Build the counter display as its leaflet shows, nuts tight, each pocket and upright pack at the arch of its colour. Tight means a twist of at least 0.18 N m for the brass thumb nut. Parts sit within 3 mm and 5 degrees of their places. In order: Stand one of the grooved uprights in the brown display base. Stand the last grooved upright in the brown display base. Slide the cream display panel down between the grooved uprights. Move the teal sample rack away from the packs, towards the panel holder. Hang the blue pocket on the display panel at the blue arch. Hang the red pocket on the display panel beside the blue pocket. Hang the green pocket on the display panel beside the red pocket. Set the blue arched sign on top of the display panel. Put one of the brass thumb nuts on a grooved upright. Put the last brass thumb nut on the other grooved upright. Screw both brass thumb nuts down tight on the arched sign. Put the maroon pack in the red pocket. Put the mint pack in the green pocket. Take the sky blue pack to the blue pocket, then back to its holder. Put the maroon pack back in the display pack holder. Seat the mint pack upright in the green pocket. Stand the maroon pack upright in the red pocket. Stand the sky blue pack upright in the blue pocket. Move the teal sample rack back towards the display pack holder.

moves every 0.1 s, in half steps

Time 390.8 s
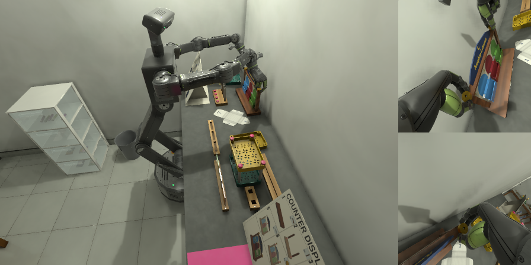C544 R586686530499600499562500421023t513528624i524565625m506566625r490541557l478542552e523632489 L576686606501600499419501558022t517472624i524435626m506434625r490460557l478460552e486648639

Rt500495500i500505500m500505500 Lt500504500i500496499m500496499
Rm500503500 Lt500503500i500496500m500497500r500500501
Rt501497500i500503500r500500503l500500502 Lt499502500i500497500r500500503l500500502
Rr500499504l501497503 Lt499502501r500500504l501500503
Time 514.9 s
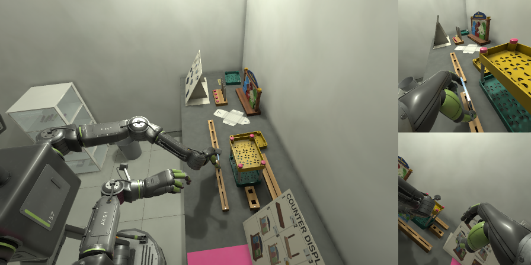C544 R475659343557580518576440525039t515520624i523574625m507574625r490540566l479539559e437619253 L510716413546588508508505400046t515495624i515411625m506456565r490458557l478459552e423650411

L493506499500498503500
hold
hold
hold
L496500499
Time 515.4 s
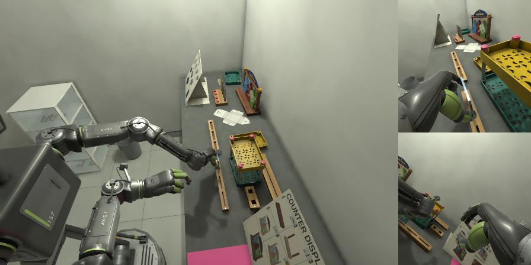C544 R475659343557580518576440525039t515520624i523574625m507574625r490540566l479539559e437619253 L509717413545589508509505401046t515495624i515411625m506456565r490458557l478459552e423651411

L497502497497500500500
L497504497
L497502500
L497502500
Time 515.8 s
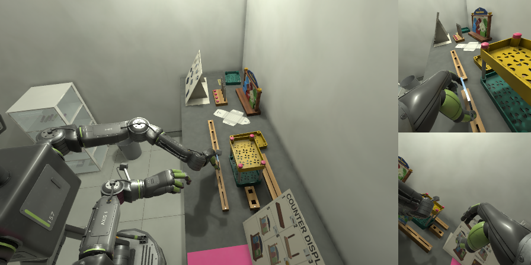C544 R475659343557580518576440525039t515520624i523574625m507574625r490540566l479539559e437619253 L509719412545589507509504400046t515495624i515411625m506456565r490458557l478459552e423652411

L499502501
L497500503
L496498504
L497498503503500500500
